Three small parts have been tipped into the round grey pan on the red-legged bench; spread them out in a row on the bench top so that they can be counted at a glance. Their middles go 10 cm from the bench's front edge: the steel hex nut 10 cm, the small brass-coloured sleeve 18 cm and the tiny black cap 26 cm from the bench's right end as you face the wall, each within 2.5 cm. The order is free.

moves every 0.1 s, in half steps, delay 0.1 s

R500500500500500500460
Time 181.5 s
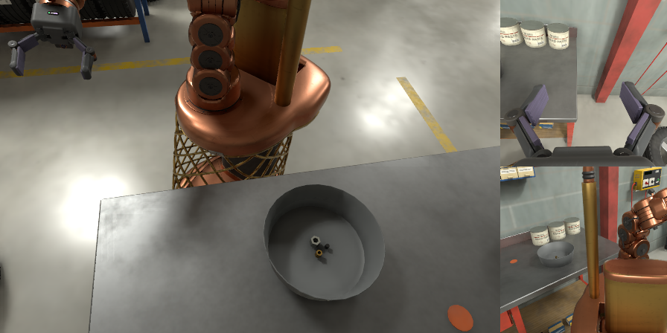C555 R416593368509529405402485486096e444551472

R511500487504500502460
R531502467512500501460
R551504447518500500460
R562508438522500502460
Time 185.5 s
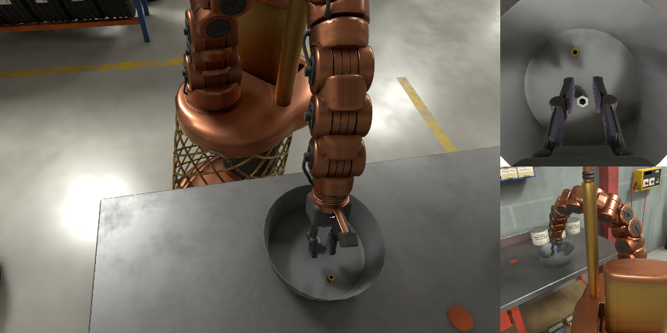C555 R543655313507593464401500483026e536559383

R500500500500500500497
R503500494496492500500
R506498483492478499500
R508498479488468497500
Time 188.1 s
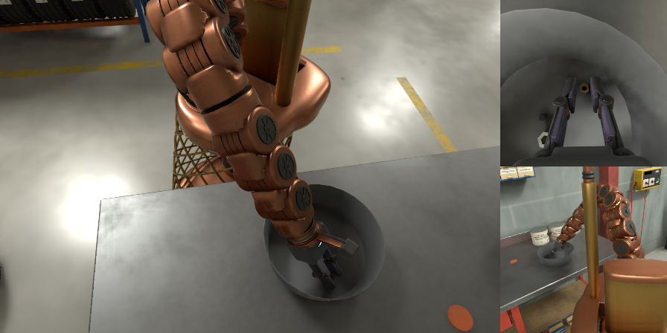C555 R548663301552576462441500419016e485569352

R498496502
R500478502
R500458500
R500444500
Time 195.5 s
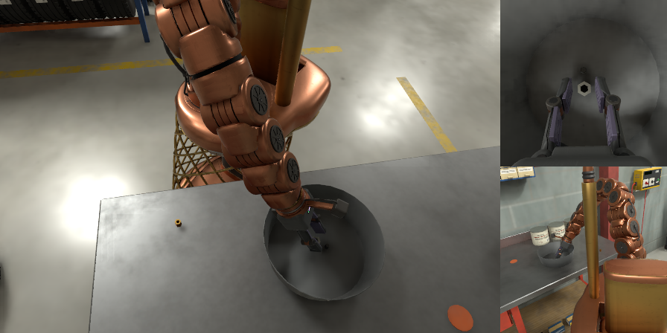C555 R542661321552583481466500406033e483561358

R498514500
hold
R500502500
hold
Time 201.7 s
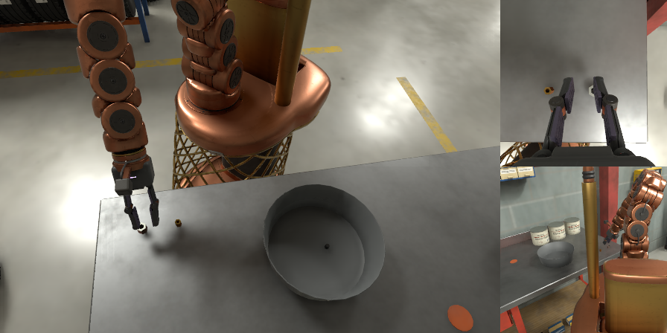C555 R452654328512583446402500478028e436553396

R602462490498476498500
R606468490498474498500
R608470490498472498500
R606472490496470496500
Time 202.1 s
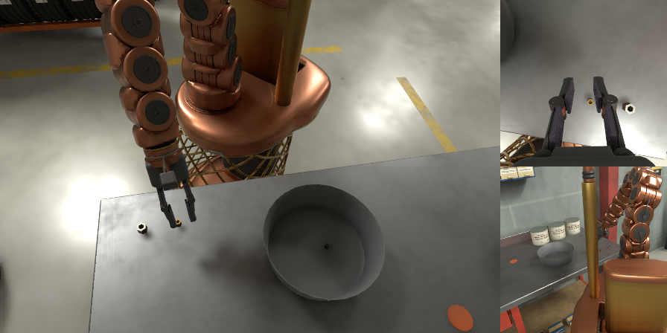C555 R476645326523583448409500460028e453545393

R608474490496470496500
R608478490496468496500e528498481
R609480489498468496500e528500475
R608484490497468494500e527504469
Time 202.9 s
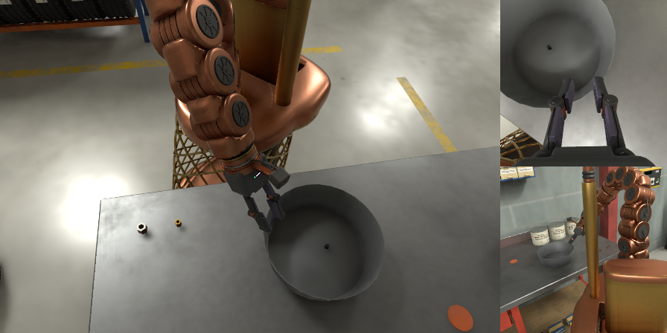C555 R521638321545580461434500425028e471544381

R608516490497472494500
R604528490496474496500
R592542491496476496500
R574560495498480496500
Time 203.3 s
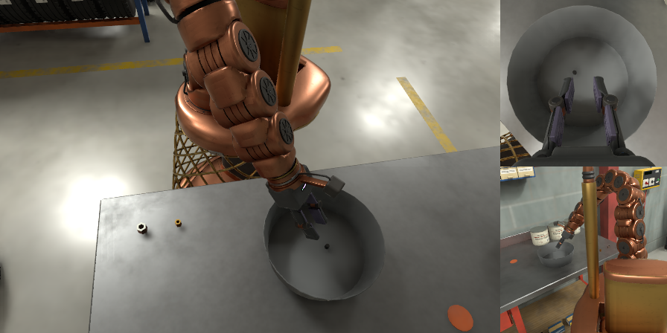C555 R542644319553579469450500414028e481550370

R550566497498484496500
R528560499498488496500
R510542499
R502520500500498498500
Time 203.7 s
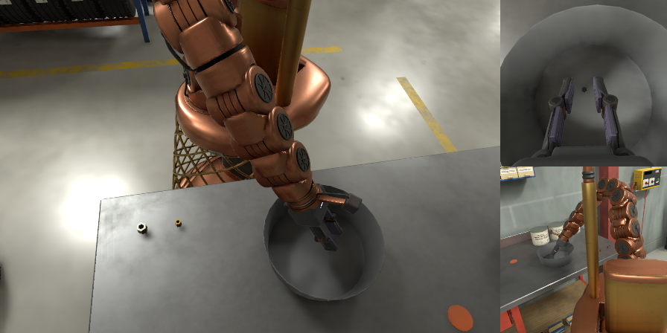C555 R549655318557578473457500410028e483559361

hold
hold
hold
R500514500
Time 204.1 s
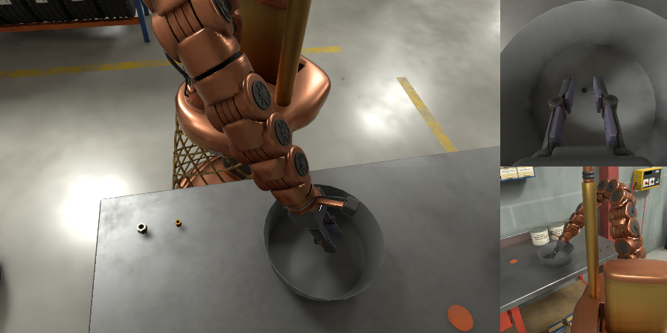C555 R549656319557578474458500409028e482562360

R500526500
R500528502
R500524502
R500518500
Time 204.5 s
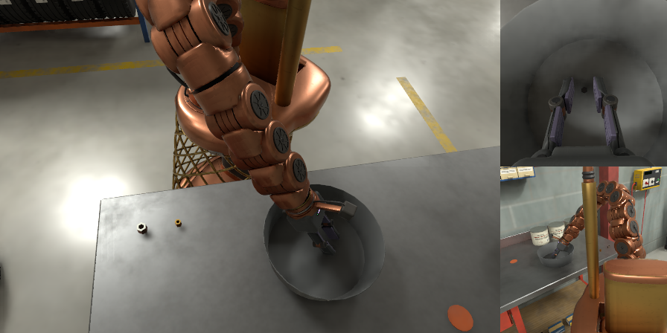C555 R549661319557578474458501409028e481566357

R500514500
R498506500
hold
hold
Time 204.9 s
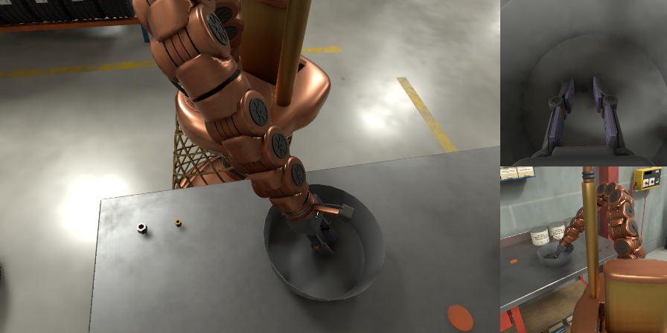C555 R549663319557578474458500409028e481568356

hold
R500500500500498500480
hold
hold
hold
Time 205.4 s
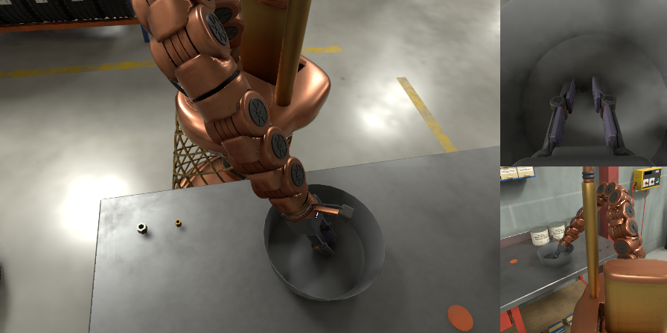C555 R549663319557578474458500409018e480568356

hold
hold
R500496500
R500478500500502500497
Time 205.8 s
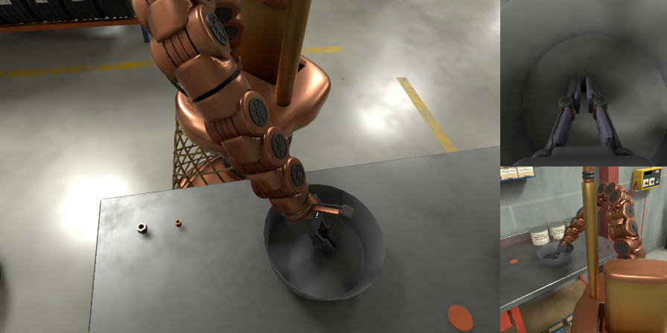C555 R549663319557578474458500409008e481568356

R498458500
R492440501500500500500
R486434501
R480442502
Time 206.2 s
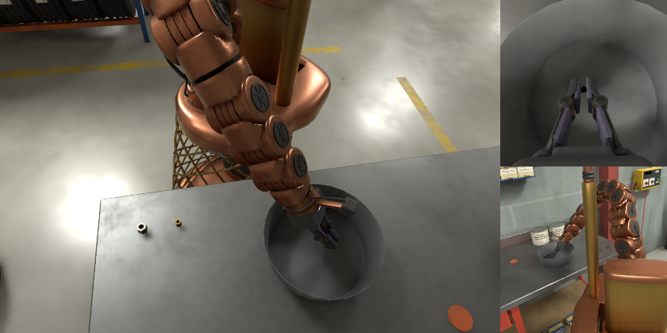C555 R548654319557578474458500409008e481558362

R478458500500498500500
R486478499
hold
hold
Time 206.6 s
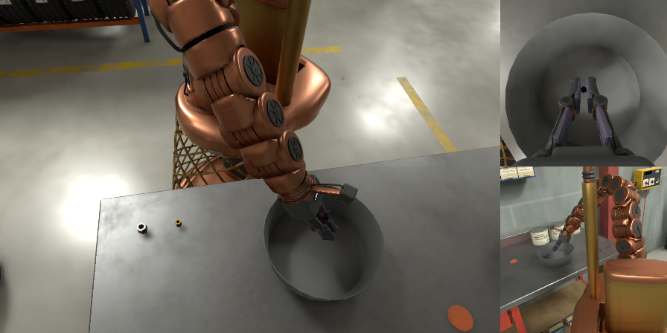C555 R545646319557578474459500409007e480554365

hold
R500500500
R490490501
R470474503500498500500
R442462506
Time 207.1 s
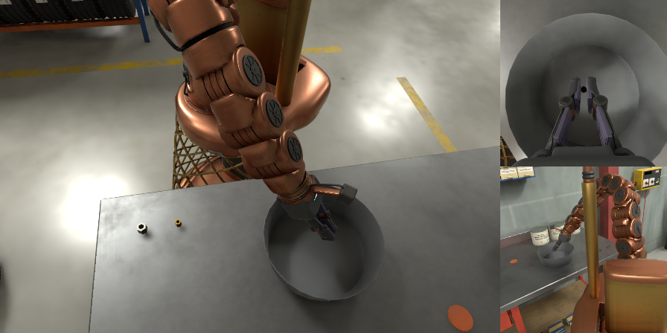C555 R543645319557578474459500409007e478552367

R416460508500496500500
R398468510500496500500
R391486514502494500500e409496533
R389506521
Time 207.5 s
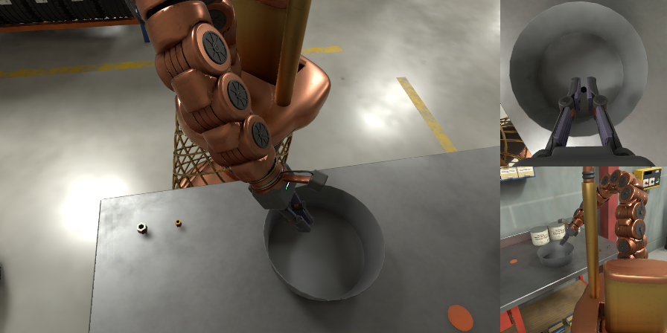C555 R525638321558577475461500408007e462548375

R390522525502494500500
R397534532
R403546533502494502500
R413554534
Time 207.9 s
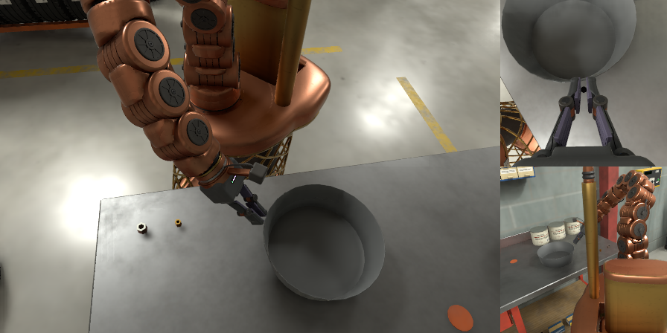C555 R503643326559577477463500407007e443554380

R425558531502496502500
R440556528
R452554525
R466550521502498502500
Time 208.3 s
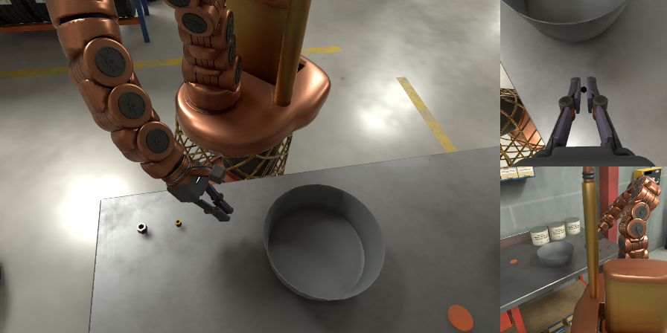C555 R490653332560577478466500406007e434560382

R477544516
R487536511500498502500
R495528507500498502500
R496518502
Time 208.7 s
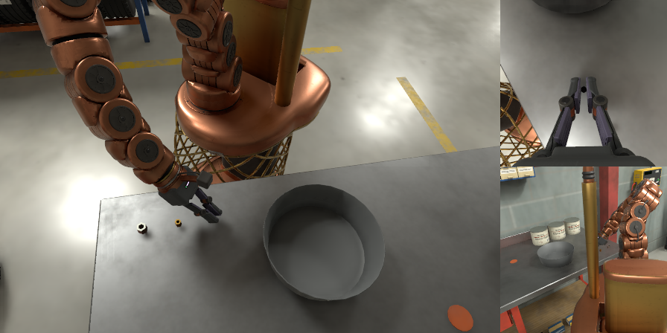C555 R484663335560577479467500406007e427569381

hold
hold
hold
R500504500500500500526
hold
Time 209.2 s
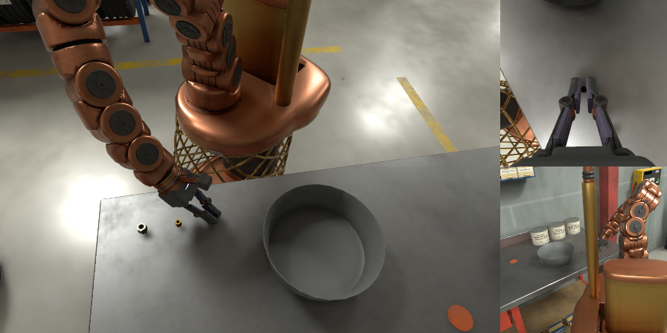C555 R484664335560578479467500406007e427569381

hold
hold
R500500498
hold
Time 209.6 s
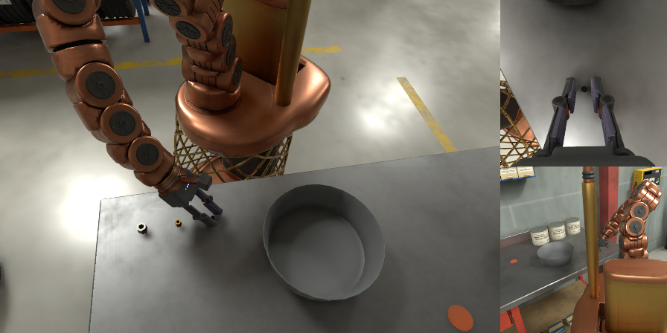C555 R484665336560577479467500406030e427569381

hold
hold
R498486500
R496462500
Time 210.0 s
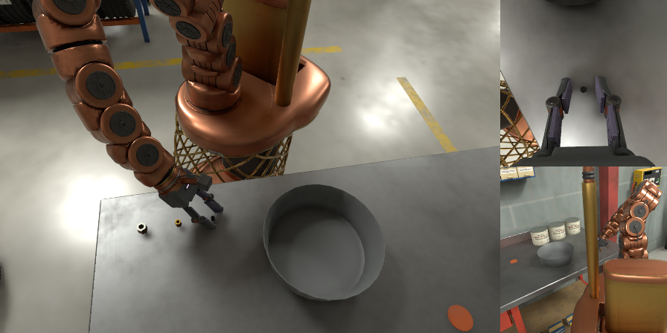C555 R484664335560578479467500406034e427568381

R490436505
R481414508500500498500e505442552
R469406511
R459410514
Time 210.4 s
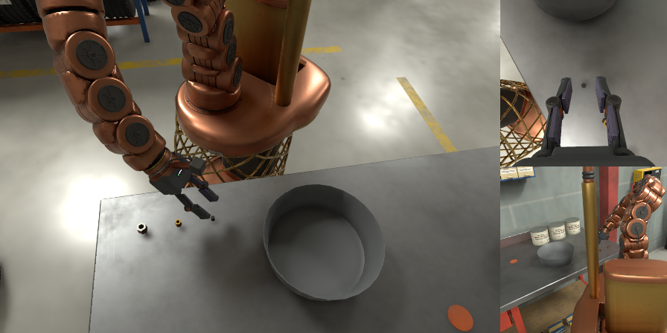C555 R481650337560578479467500406034e429560388

R459424512
R463442512500500496500
R477464508
R488484505
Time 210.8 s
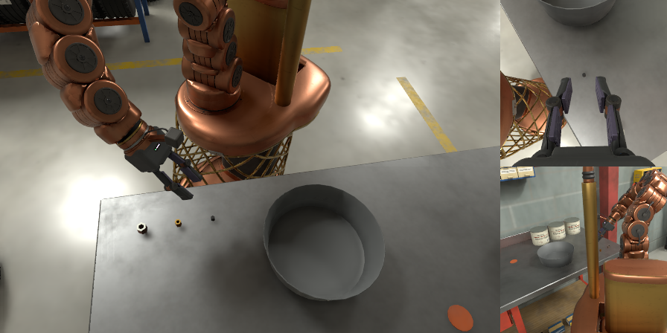C555 R473635340560577478466500406034e428549400

R498496500
hold
hold
hold
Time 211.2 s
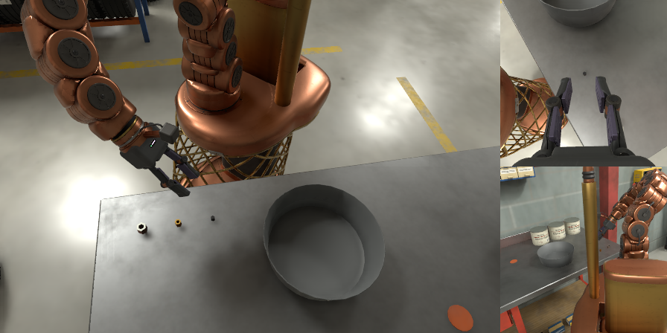C555 R472635340561576479467500406034e428549400

hold
hold
hold
hold
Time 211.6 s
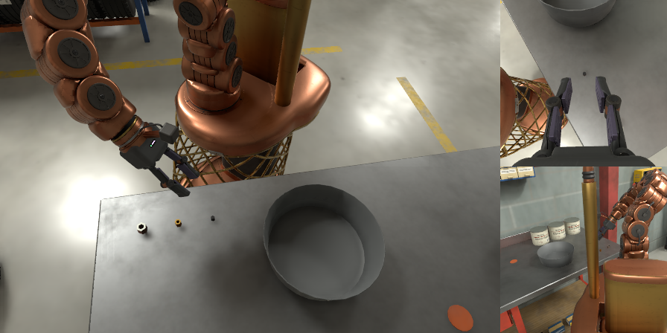C555 R472635340561576479467500406034e428549400

done
